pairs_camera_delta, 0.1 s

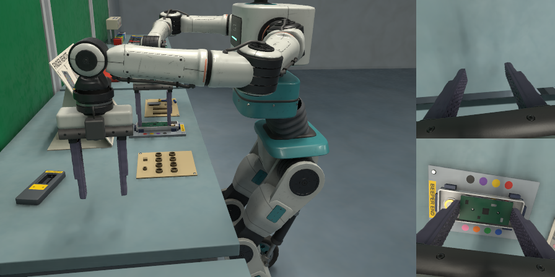R -185 -57 1262, -2 93 37, -99 4 -14, 88. L -206 101 721, -2 93 37, 98 -6 19, 66. Base. Camera 1252, 2 -93 -37

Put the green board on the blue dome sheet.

R: position x=+0 y=+0 z=+0 grip=+3 | base forward=+0 left=+0 turn_left=+0.0
